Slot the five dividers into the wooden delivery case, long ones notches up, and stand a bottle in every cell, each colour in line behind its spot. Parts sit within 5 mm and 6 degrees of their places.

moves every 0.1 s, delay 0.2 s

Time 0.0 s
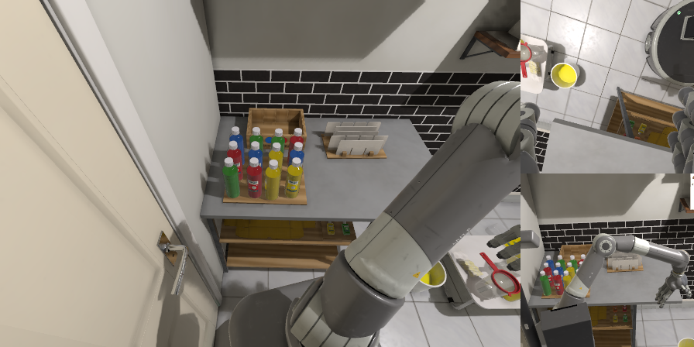C549 R678646320500600500403500476152t500408676i530590678m500590678r470590678e584548315

hold
R500498500
R500494500e500494500
R500488500e500487500
R500483500e500482500
R500479500e500480500
R500474500e499478499
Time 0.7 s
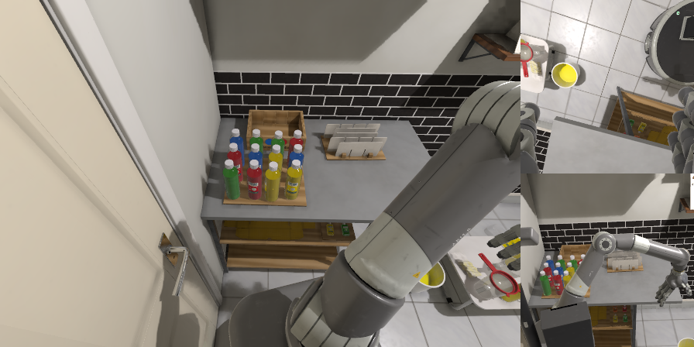C549 R678646320500600500403500476152t500408676i530590678m500590678r470590678e584548315

R499474500e499478499
R499478499e499479500
R500480500e500480500
R500481500e501481500
R500481500e500481500
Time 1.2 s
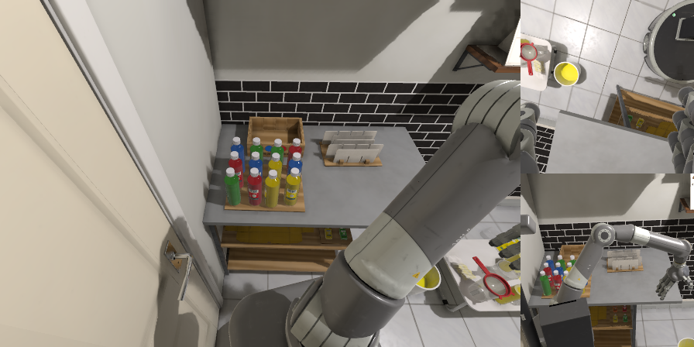C549 R678644320500600500403500476152t500408676i530590678m500590678r470590678e583548315

R500481500e500481501
R500481500e500480501
R500479500e500479500
R500479500e500479500
R500479500e500479500
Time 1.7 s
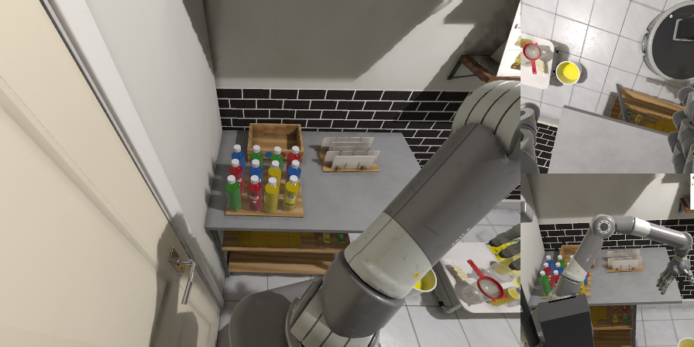C549 R678644320500600500403500476152t500408676i530590678m500590678r470590678e583547315

R500479500e500479500
R500479500e500479500
R500479500e500479500
R500481500e500480500
R500486500e501481501
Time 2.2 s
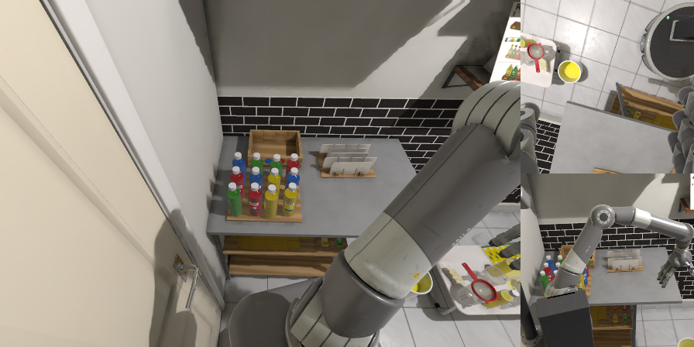C549 R678644320500600500403500476152t500408676i530590678m500590678r470590678e583547315

R499492500e501487501
hold
hold
hold
hold
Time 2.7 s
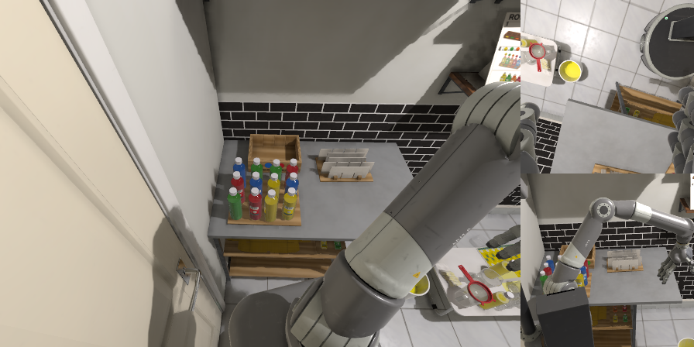C549 R678646320500600500403500476152t500408676i530590678m500590678r470590678e584548315

hold
B500500498
B500500487
B500500469
R501499498 B500500453
R501500497 B500500444
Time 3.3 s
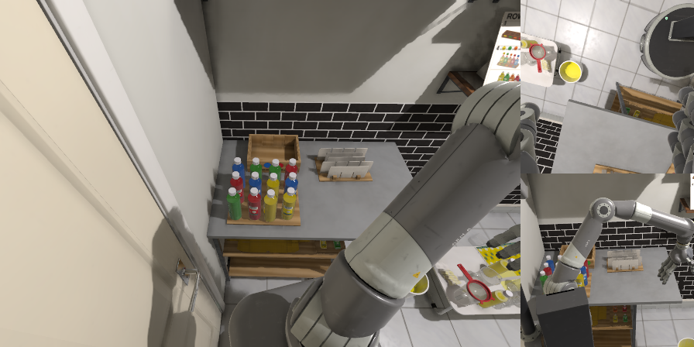C549 R678646320500600500403500476152t500408676i530590678m500590678r470590678e585548314

R501500498 B500500442
B500500448
B500500461
R499499501 B500500479
B504500494
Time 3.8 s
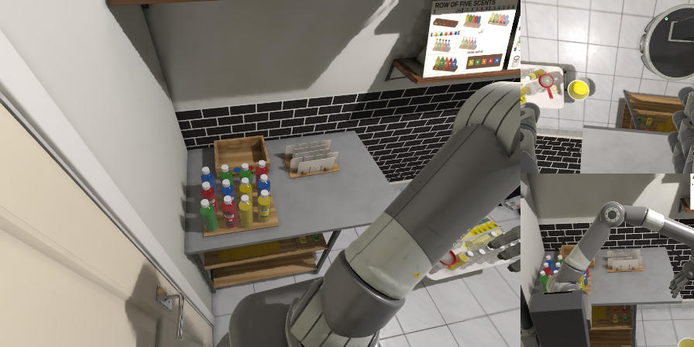C549 R678646320500600500403500476152t500408676i530590678m500590678r470590678e584548315

R498500502 B515500498
B530500494
B543500490
B551499488
B556499487
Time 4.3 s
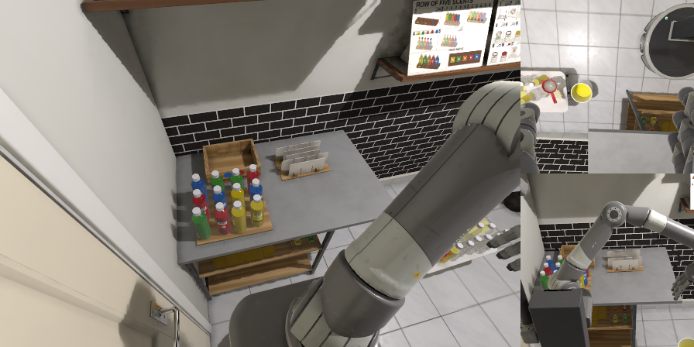C549 R678646320500600500403500476152t500408676i530590678m500590678r470590678e583548316

B557499488
B553500488
B546500490
B535500491
R501499497 B520500494
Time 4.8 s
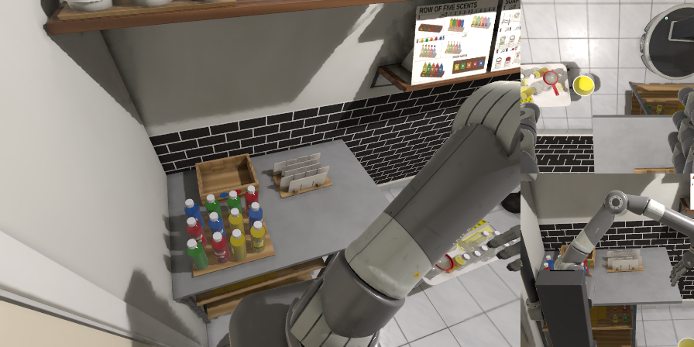C549 R678646320500600500403500476152t500408676i530590678m500590678r470590678e584548315

hold
hold
hold
hold
hold
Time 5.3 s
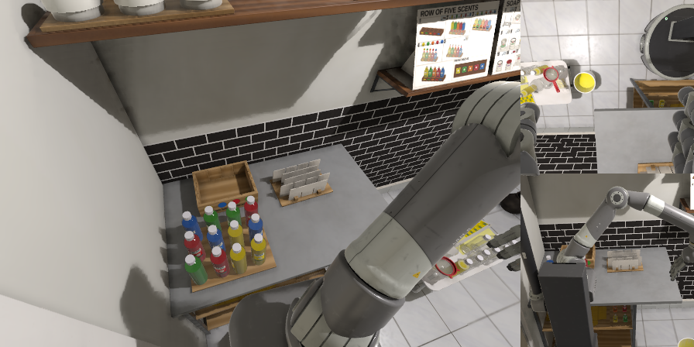C549 R678646320500600500403500476152t500408676i530590678m500590678r470590678e584548316

hold
hold
R493502508500493500500t500506500i500494500m500494500r500494500
R486504517500486500500t500512500i500488500m500488500r500488500
R482505520500483500500
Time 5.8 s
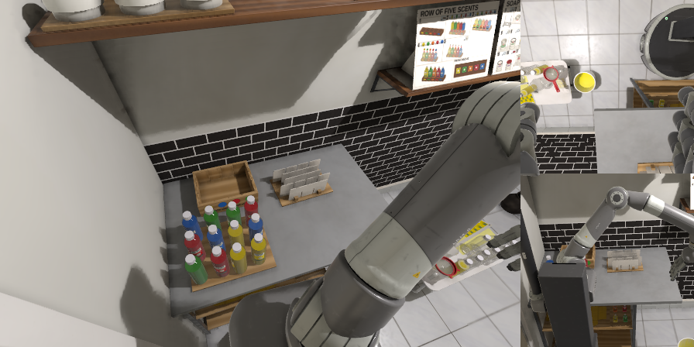C549 R678646320500600500403500475152t500408676i530590678m500590678r470590678e583547316

R481505520500482501500t500510499i500490499m500490499r500490499
R482506520500481501500t500508499i500489499m500489499r500489499
R482506520500482500500t500507500i500489500m500489500r500489500
R482505520499482500500t500506500i500488500m500488500r500488500
R481505520499482501500t500507500i500487500m500487500r500487500
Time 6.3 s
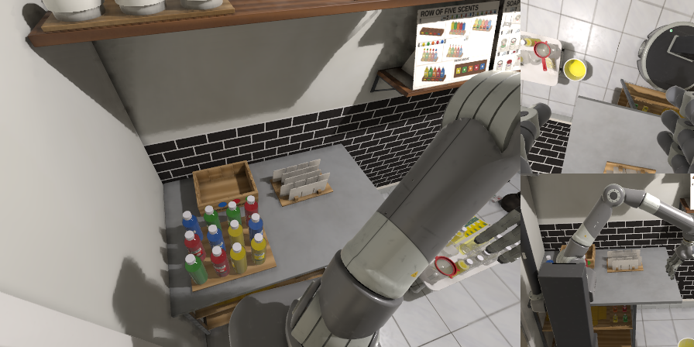C549 R669649330499600500416499446129t500422676i530574678m500574678r470574678e578544316

R482505520500482501500t500507500i500488500m500488500r500488500
R482506521500482501500t500508499i500488500m500488500r500488500
R482506520500482500500t500509499i500488500m500488500r500488500
R481506520500482500500t500510499i500488500m500488500r500488500
R482506520499482500500t500510500i500488500m500488500r500488500
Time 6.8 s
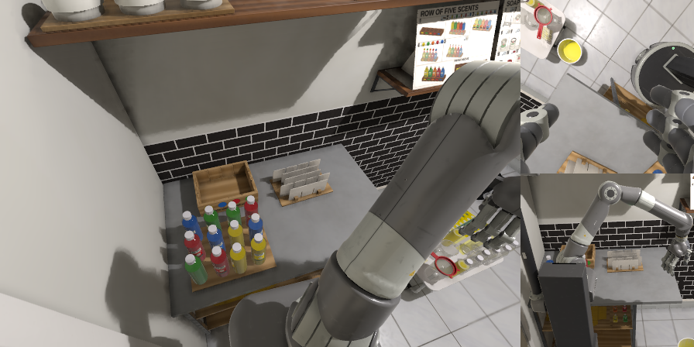C549 R659652341499600499440498420102t500431676i530556678m500556678r470556678e573542317

R482505520499482500500t500511500i500488500m500488500r500488500
R482506520500482501500t500511500i500488500m500488500r500488500
R482506520500482501500t500511500i500488500m500488500r500488500e497498499
R482506520500482500500t500512500i500488500m500488500r500488500
R482506520500482500500t500512500i500488500m500488500r500488500
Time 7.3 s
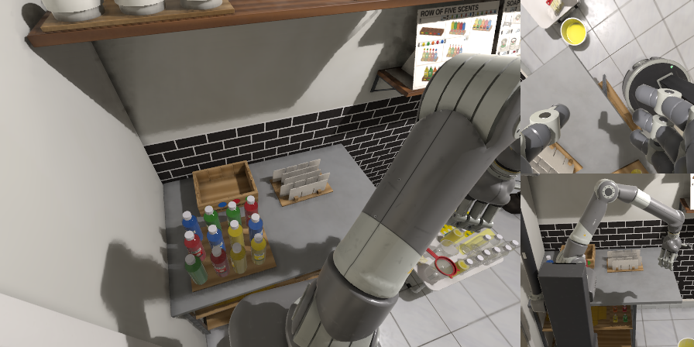C549 R647656353499600497474497403067t500447676i530537678m500537678r470537678e569541318

R481506520500482500500t500512500i500488500m500488500r500488500
R481506520499482500500t500512500i500488500m500488500r500488500
R482506520499482500500t500512500i500495500m500495500r500495500
R482506520500482500500t500512500i500495500m500495500r500495500
R482506520500482500500t500512500i500496500m500496500r500496500
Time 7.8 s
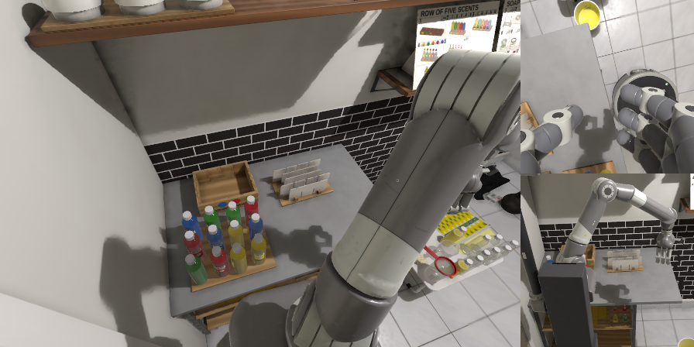C549 R637659364501600496510496401034t500462676i530520678m500520678r470520678e565540320

R482506520500482500500t500512500
R482506520500481500500t500512500i500498500m500498500r500498500
R482507520500482500500t500505498i500496499m500496499r500496499
R482507520500482500500t500502500i500499500m500499500r500499500
R482506520500482500500t500503499i500498499m500498499r500498499
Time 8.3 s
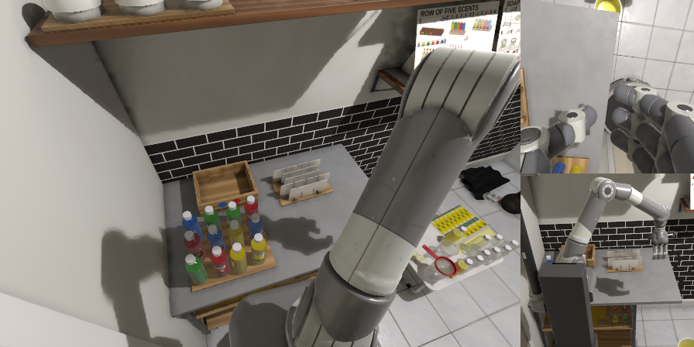C549 R628662374502600496541496409015t500477676i530515678m500515678r470515678e563541322

R481506520500482500500t500510497i500496498m500496498r500496498
R482507520500482500500t500499500i500501500m500501500r500501500
R482507520500482500500t500503499i500499500m500499500r500499500
R482507520500482499500t500498502i500503501m500503501r500503501
R482507519500482499500e499504505
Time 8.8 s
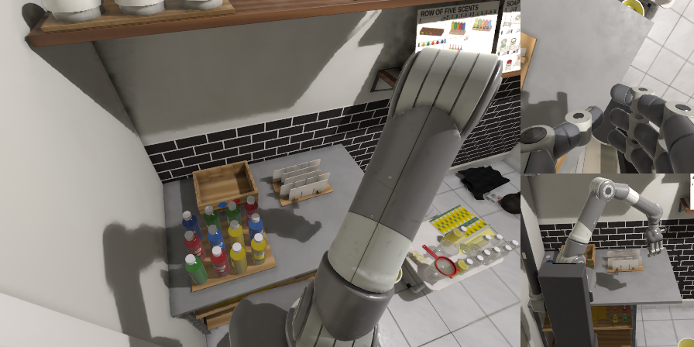C549 R617667386503600497572495431005t500484674i530513677m500513677r470513677e561543326

R481506519500481500500e501504505
R483506519500481500500e499505507
R483507520500482500500e498505508
R482508520500482499500e499506508
R481507520500482499500
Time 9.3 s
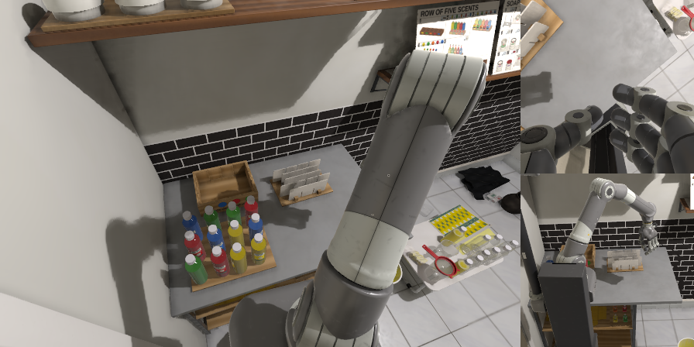C549 R607670396505600497591494458009t500483676i530515678m500515678r470515678e560545329

R482507519500482500500
R482507520500482500500
R482507520500482500500
R482507520501482500500
R482508519501482499500
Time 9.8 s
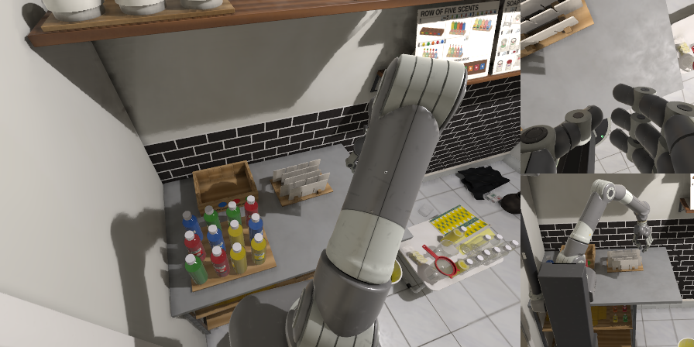C549 R597674407507600499599493492009t500483676i530515678m500515678r470515678e559549334

R482508519501482499500
R482508519500482500500
R483508520500481500500
R483508519501482500500
R482508519501482500500
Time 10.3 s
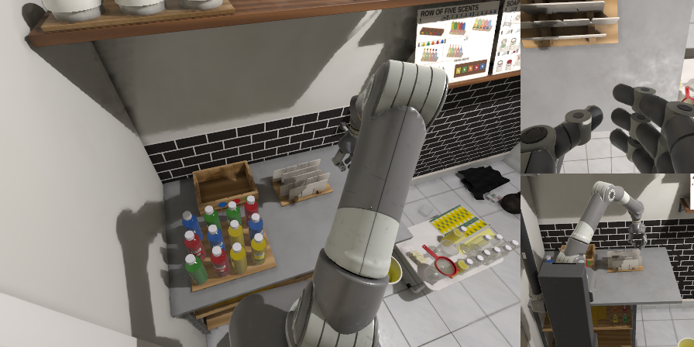C549 R587679418507600502596492527009t500483676i530515678m500515678r470515678e558553339

R482508519500482499500
R482509519500482499500
R482509519501482500500
R483509519501482500500
R484509519501482500500
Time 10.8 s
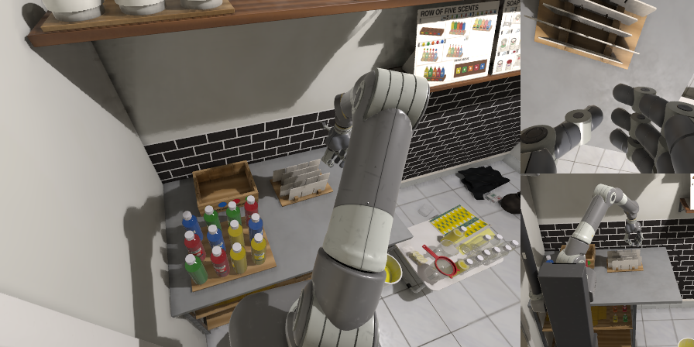C549 R577683429507600504580492559009t500483676i530515678m500515678r470515678e557560345

R482509520501482500500
R483509519501481500500
R483509519501481500500
R483510519501482500500
R482511519501482500500
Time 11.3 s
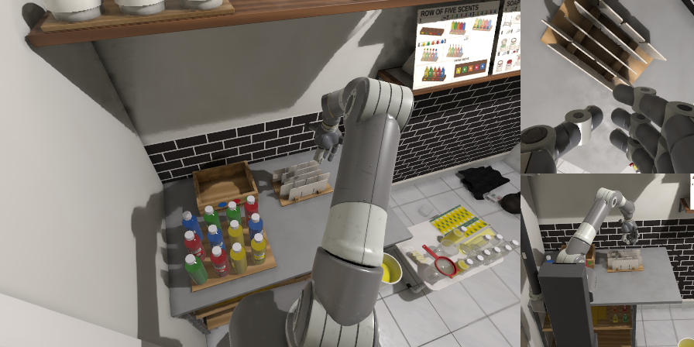C549 R566689440505600507551491585009t500483676i530515678m500515678r470515678e556569352

R483511519501482500500
R484511518501482500500
R484511518501482500500e501520509
R484512518501482500500
R484513518501482500500
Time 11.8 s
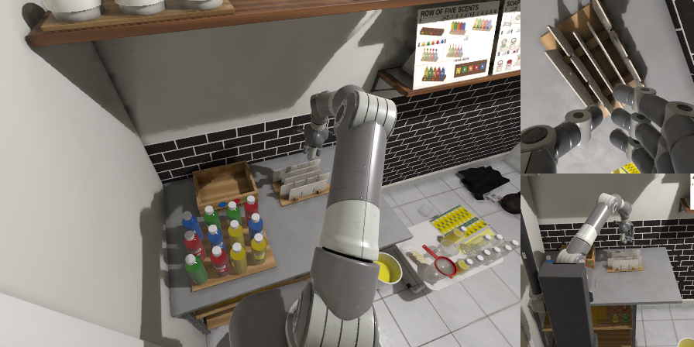C549 R557695451502600509518491598009t500483676i530515678m500515678r470515678e555580358

R484513518501482500500
R484514518501482500500
R485515517501482500500
R487516515501483500500
R488514513501485500500
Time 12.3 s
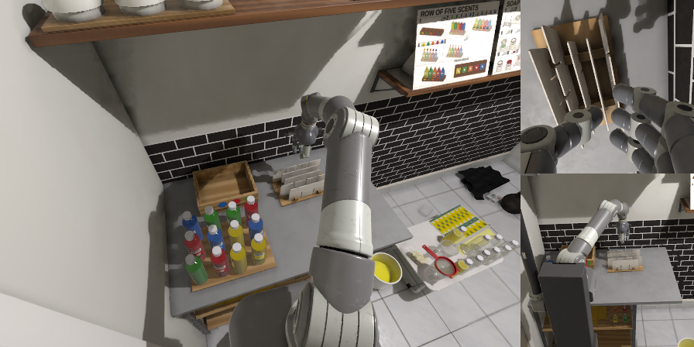C549 R548702460499599510487490599009t500483676i530515678m500515678r470515678e553592363

R493509508501491500500
hold
hold
hold
R500509500
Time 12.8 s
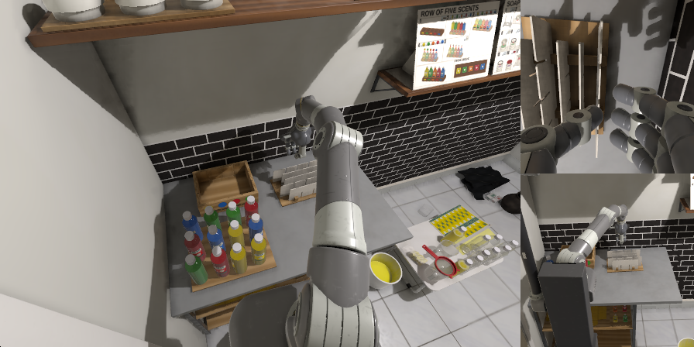C549 R543708465496599510466489593009t500483676i530515678m500515678r470515678e550604366

R501519499
R502525498
R502527498501500500500
R501527499
R501525499
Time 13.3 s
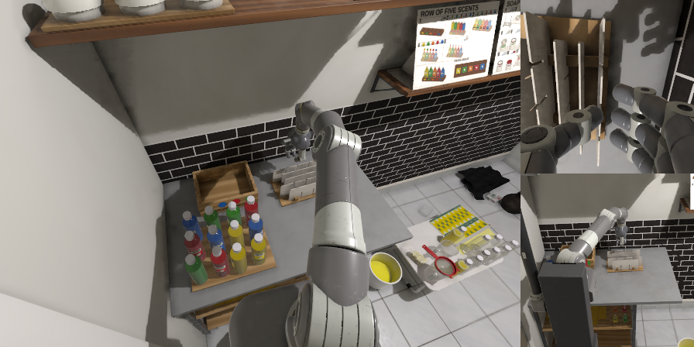C549 R544715465496599510466489593009t500483676i530515678m500515678r470515678e550608366

R501520500
R501516499
R500513499
R500512500
R500508500
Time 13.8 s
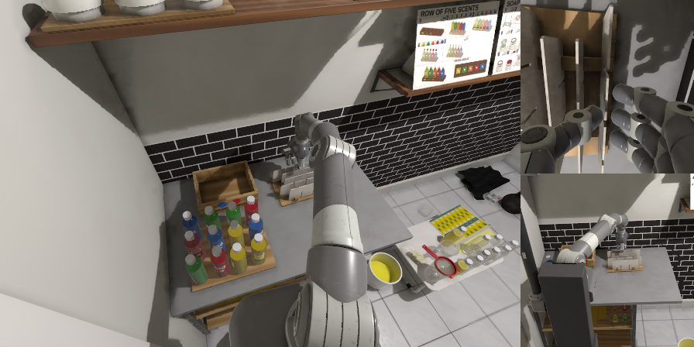C549 R545727464496599511466488593009t500483676i530515678m500515678r470515678e550617367

hold
Rt500503500i500497500m500497500r500497500
Rt500504500i500496500m500496500r500496500
Rt500504500
Rt500504500i500496500m500496500r500496500
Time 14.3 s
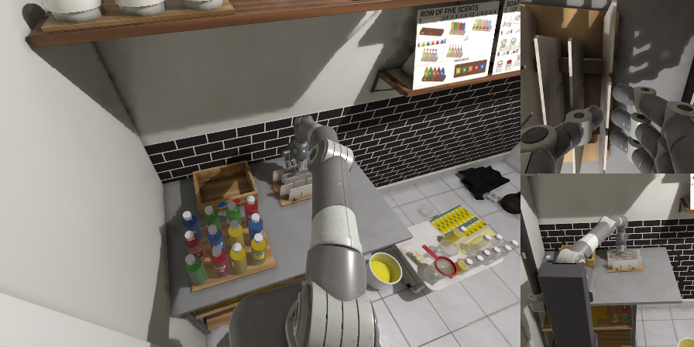C549 R544730464496599511466488593006t500484675i530514678m500514678r470514678e549619367

Rt500504500i500496500m500496500r500496500
Rt500499500i500496500m500496500r500496500
Rt500504498i500498499m500498499r500498499
Rt500514493i500494497m500494497r500494497
Rt500523488i500491495m500491495r500491495
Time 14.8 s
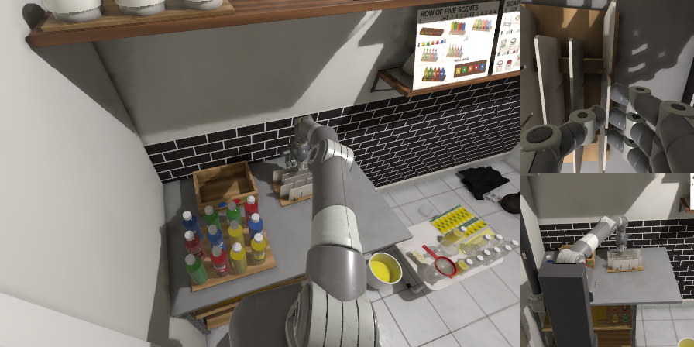C549 R544730464496599511466488593000t500486676i530510678m500509678r470509678e549619367

Rt500524488i500490495m500490495r500490495
Ri500489495m500489495r500489495
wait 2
R500489500
R499478500
R497470500
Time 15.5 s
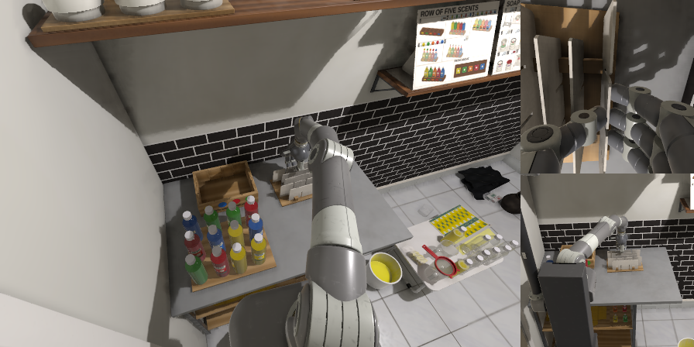C549 R545730464496599511466488593000t500489675i530509677m500509677r470509677e549619367

R491469498
R478468496
R464471493e490469497
R455476491e485473497
R453482490499501501500e482478497
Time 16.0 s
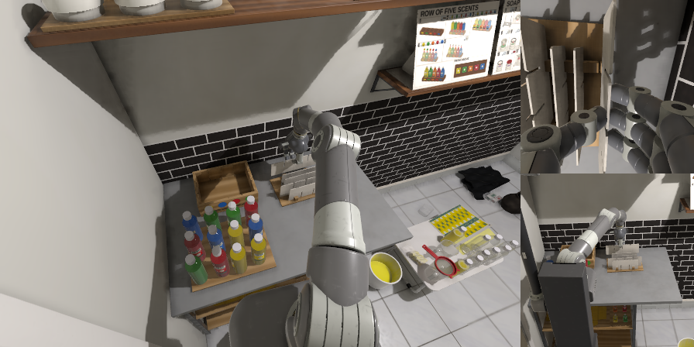C549 R537714463496599512466488593000t500489675i530509677m500509677r470509677e547601366

R451486490e478482498
R451488491500501500500e477485498
R450489491
R450490490
R450490490
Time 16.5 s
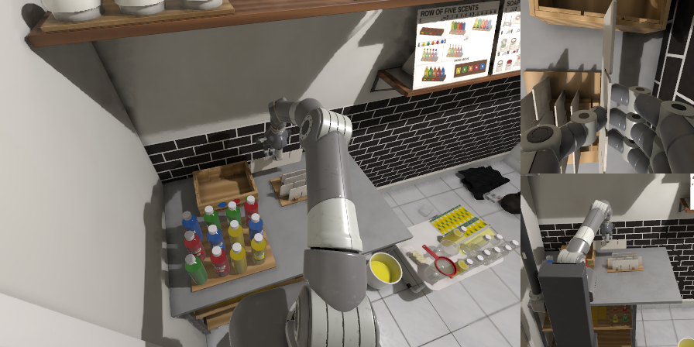C549 R514705458496599512467488594000t500489675i530509677m500509677r470509677e538592364

R450491490
R450491490
R450491490500501500500
R451492490
R450494490
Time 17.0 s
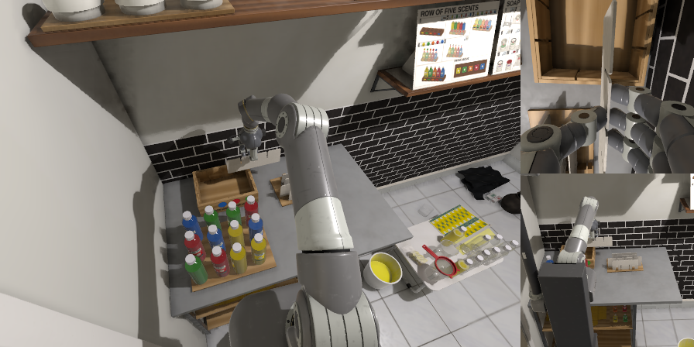C549 R483699451496599512468488594000t500489675i530509677m500509677r470509677e520587362

R449498490
R451502491500501501500
R458511492
R466519493
R481522496e489520502
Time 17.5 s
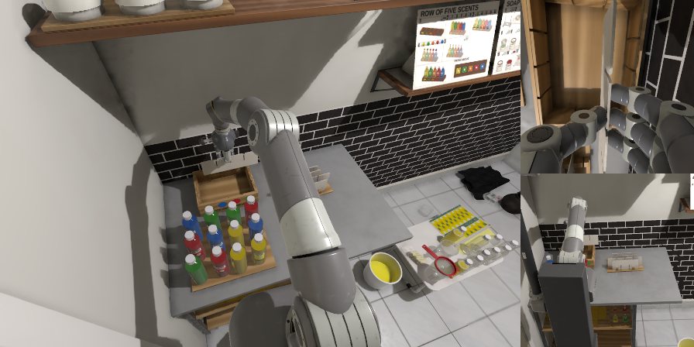C549 R458698446496599512469488594000t500489675i530509677m500509677r470509677e507590360

R494518499e498514503
R501510501e501507502
hold
R500500500
hold
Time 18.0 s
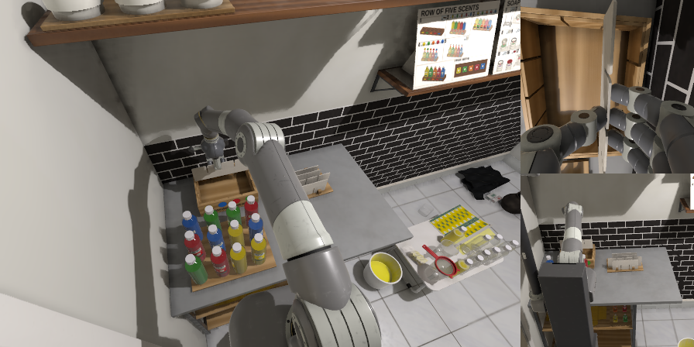C549 R448707444496599512470488594000t500489675i530509677m500509677r470509677e501599360

hold
R501502500
R500504500500500499500
R500505500
R500505500
